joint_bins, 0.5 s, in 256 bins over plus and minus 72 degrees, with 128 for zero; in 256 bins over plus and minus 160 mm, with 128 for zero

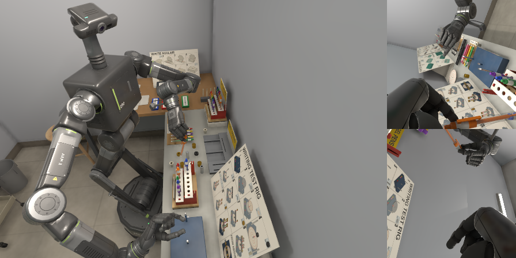R joints 39 72 -84 68 -136 -84 139, 459 -431 234, 97 21 16, -25 87 42, 9, tips 15 30 124, 16 64 125, 6 44 74, -10 41 66, -21 39 60. L joints 64 17 -69 124 39 -76 3, 376 -92 304, 53 -3 -85, -10 99 -10, 2, tips 15 -34 124, 16 -57 125, 7 -45 62, -10 -42 56, -22 -42 51. Torso joints 384. Base. Camera 599 -689 928, -21 71 -67, 97 25 -4

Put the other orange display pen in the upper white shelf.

128 128 128 128 128 128 128 25 128 128 128 128 128 128 128 128 128 128 128 128 128 128 128 138 94 107 94 101 128 132 0 128 128 128 128 128 128 128 128 128 128 128 128 128 128 128 129 128 128 128
